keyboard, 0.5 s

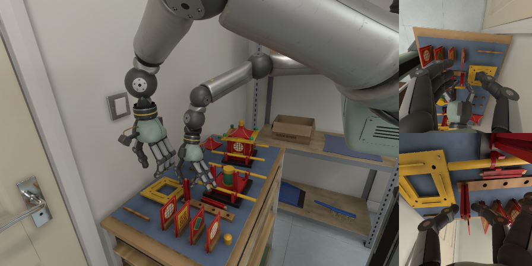R -68 454 625, -17 95 -27, 86 0 -51, 23, tips 0 -22 145, 23 102 129, 0 18 147, -23 102 129. L -145 307 505, 0 100 0, -86 0 50, 45, tips 0 32 145, 23 -30 147, 0 -30 147, -23 -30 147. Base. Camera 556, -2 39 92, 100 5 0

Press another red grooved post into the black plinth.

R> x22 thumb 0 7 -2 middle 0 -11 -4 ring 0 -2 1
